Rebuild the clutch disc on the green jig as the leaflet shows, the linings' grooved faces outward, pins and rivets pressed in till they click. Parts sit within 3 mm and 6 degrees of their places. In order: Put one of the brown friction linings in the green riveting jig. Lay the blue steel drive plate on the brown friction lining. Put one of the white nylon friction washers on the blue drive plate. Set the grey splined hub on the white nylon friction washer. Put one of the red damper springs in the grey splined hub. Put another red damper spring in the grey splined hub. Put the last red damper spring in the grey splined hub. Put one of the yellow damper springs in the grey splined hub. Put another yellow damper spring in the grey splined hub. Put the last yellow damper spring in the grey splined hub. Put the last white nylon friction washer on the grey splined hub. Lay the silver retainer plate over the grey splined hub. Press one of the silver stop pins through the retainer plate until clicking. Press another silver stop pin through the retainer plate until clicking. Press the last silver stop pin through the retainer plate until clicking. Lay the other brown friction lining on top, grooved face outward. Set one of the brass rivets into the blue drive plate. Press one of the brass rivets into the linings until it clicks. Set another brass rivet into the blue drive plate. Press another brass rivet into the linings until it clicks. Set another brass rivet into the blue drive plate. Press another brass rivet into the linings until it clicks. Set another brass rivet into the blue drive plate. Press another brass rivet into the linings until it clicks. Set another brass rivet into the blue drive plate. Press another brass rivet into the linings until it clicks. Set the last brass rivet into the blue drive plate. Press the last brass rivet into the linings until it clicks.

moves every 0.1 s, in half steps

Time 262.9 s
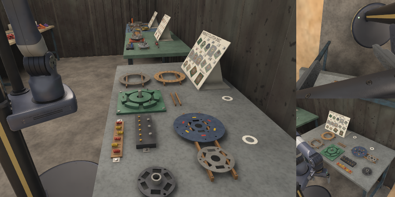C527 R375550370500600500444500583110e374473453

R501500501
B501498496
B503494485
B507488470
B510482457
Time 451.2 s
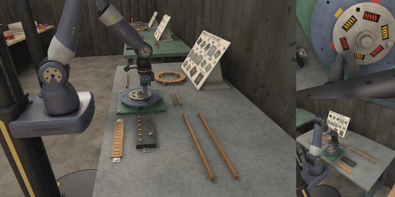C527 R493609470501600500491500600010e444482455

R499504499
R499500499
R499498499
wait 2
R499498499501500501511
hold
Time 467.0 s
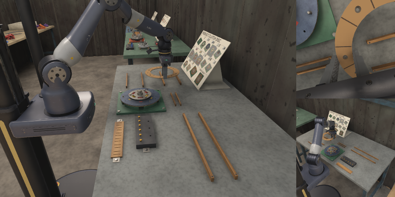C527 R518601511500600500491500600031e457497476

R445498408
R448498408
R448498408500500500500
R447498409
R447498409
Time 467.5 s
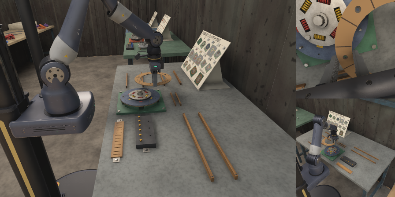C527 R504601486500600500491500600031e447485462

R445498408
R448498411
R448500411
R452508415
R459520428499500499500
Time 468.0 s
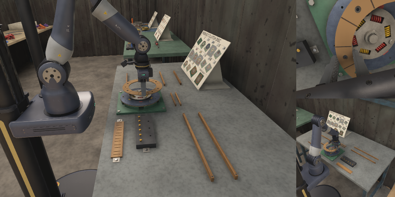C527 R490602462500600501491499600031e437478451

R475528457
R489530483
R499520496
hold
hold
hold
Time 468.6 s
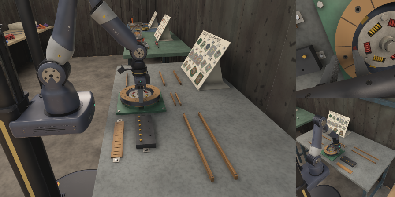C527 R488607459501600500491500600031e439479450

hold
hold
R500500500
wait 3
R499502499
R499506496
R499508496501500501500
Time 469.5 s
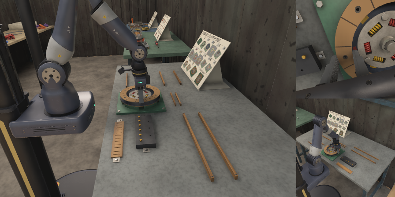C527 R488608458501600500491500600031e440479450

R499510499
R499510499
R499510499
R499510499
R500510500
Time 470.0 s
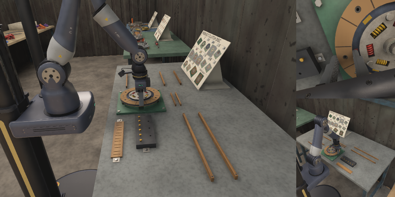C527 R488611458500600500491500600031e443481450

hold
hold
R499502499500500500510
R499502499500500500505
R499502499
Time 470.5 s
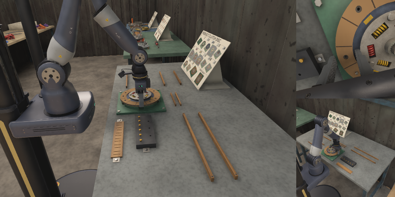C527 R488612458500600500491500600040e444481450

hold
R499500499
R499488499
R499474496
R499464479
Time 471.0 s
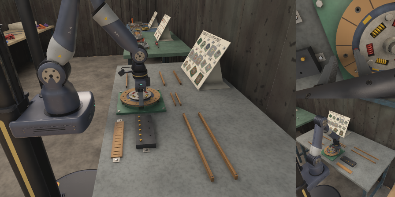C527 R488609458500600500491500600036e441480449

R496462456
R495474429
R492492412500502500482
R493510414
R495524424499500499500
